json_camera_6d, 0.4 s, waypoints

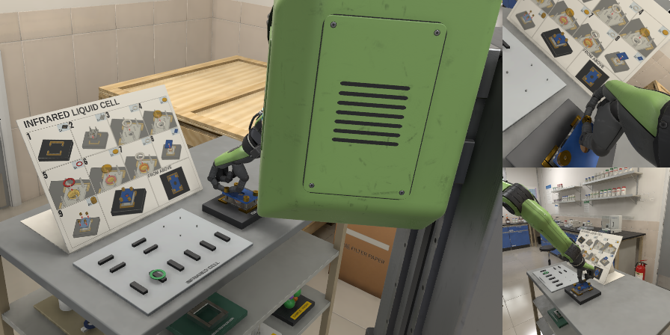R -62 63 1300, -6 91 41, -90 -23 37, 3, tips 15 34 107, 21 58 108, 7 45 69, -10 41 62. Base. Camera 658, 7 -90 -42
{"arm": {"position": [-0.062, 0.063, 1.300], "rotation": [-0.425, 0.349, -0.835, -0.903, -0.227, 0.365], "gripper": 0.003, "thumb": [0.015, 0.034, 0.107], "index": [0.021, 0.058, 0.108], "middle": [0.007, 0.045, 0.069], "ring": [-0.010, 0.041, 0.062]}, "base": [0.000, 0.000, 0.000]}

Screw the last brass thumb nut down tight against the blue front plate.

{"arm": {"position": [-0.061, 0.064, 1.300], "rotation": [-0.426, 0.349, -0.835, -0.903, -0.226, 0.366], "gripper": 0.006, "thumb": [0.019, 0.031, 0.107], "index": [0.018, 0.062, 0.108], "middle": [0.007, 0.045, 0.070], "ring": [-0.010, 0.042, 0.061]}, "base": [0.000, 0.000, 0.000]}
